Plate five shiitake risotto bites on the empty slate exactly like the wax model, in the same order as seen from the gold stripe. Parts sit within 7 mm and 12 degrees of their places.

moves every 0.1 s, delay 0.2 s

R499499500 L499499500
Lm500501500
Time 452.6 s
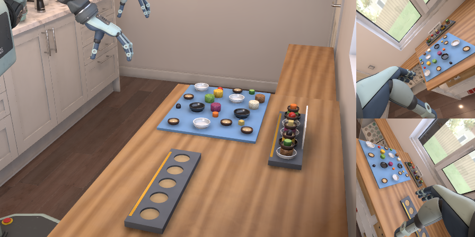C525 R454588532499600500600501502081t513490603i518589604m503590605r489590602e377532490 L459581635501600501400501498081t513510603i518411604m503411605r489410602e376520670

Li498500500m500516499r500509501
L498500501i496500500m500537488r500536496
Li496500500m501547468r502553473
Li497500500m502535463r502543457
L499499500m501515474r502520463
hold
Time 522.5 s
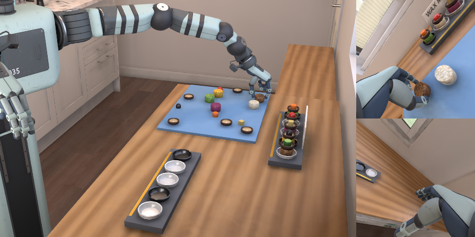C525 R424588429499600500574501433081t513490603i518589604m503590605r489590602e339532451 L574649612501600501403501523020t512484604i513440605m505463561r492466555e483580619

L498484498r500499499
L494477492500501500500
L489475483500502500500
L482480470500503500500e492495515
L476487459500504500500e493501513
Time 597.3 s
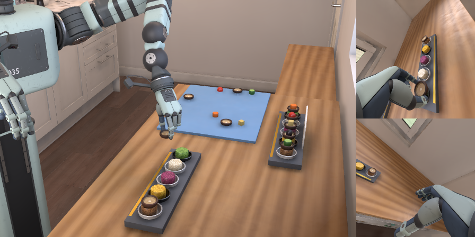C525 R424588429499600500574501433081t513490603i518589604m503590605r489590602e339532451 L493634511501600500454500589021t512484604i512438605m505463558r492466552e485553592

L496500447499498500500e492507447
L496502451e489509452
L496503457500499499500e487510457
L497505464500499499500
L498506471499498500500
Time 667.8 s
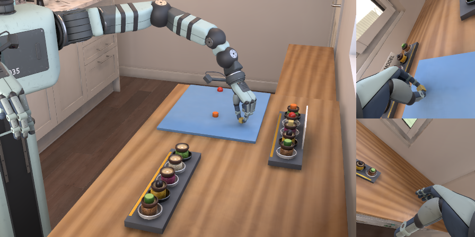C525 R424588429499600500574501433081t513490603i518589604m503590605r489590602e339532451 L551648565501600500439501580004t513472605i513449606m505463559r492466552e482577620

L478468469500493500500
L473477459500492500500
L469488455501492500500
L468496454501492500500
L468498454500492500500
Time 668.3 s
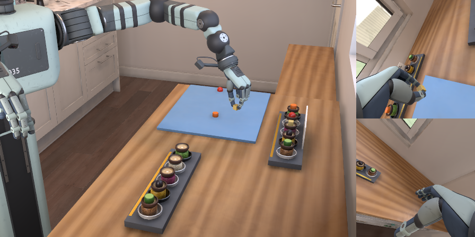C525 R424588429499600500574501433081t513490603i518589604m503590605r489590602e339532451 L543632552501600499431501572004t513472605i513449606m505463558r492465551e482573621

L468499455500492500500
L468499455500492500500e511493461
L467500454500492501500
L467500454500491501500
L468499454500491500500
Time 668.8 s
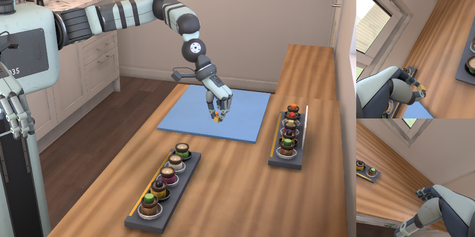C525 R424588429499600500574501433081t513490603i518589604m503590605r489590602e339532451 L527631527501600500421501561004t513472605i513449606m505463558r492465551e487568605

L468499454500492500500
L469500455500492500500
L469500456500491500500
L470502459500491500500e479484440
L474503463500492500500e473480445
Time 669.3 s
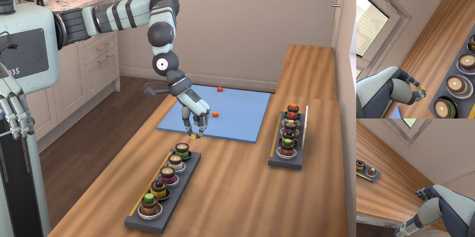C525 R424588429499600500574501433081t513490603i518589604m503590605r489590602e339532451 L510631501501600501412500548004t513472605i513449606m505463558r492465551e488563575

L479504469500492499500e474490453
L482506476500492499500e476497461
L487508483499493500500e481501471
L492507489499495500500e488506480
L495507494
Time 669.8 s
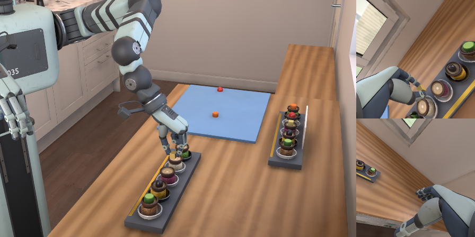C525 R424588429499600501574501433081t513490603i518589604m503590605r489590602e339532451 L497634481501600501406501533004t513472605i513449606m505463558r492465551e475556547

L497505498
L499502500
hold
hold
Lt501495499r500500499
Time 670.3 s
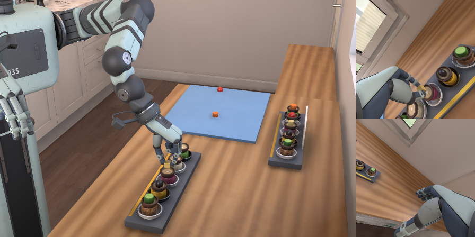C525 R424588429499600500574501433081t513490603i518589604m503590605r489590602e339532451 L495637477501600500404501529004t513472605i513449606m505463558r492465551e472558542

hold
L500500503
L501500503
hold
hold
hold
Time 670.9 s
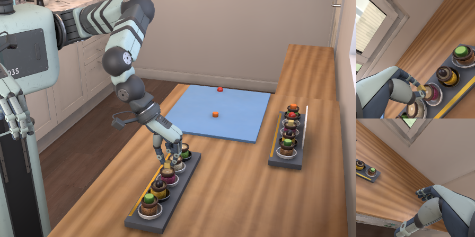C525 R424588429499600501574501433081t513490603i518589604m503590605r489590602e339532451 L495637478501600500404501529004t513472605i513449606m505463558r492465551e472558542

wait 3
L498503503500499500500
L497507503500498500500
L497507502
L499504501t501496499i500504499
L500502501t500499500i500501500
L500501502t500501500i500499500
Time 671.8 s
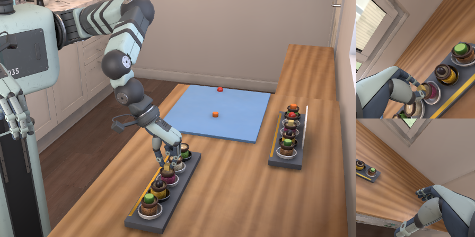C525 R424588429499600501574501433081t513490603i518589604m503590605r489590602e339532451 L494639478501600500404501527004t513472605i513449606m505463558r492465551e472560541

hold
Lt500501500i500499500
Lt500501500i500499500
Lt500503500i500497500
Lt500505500i500495500m500500501r500500501
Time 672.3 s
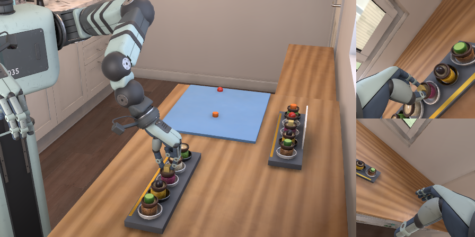C525 R424588429499600501574501433081t513490603i518589604m503590605r489590602e339532451 L494640478501600500404501527006t513474605i513447606m505463558r492465551e472560541

Lm500501503r500501503
Lr500501504
Lt500500499i500500499m500500503
L499499501r500500502
L499494501
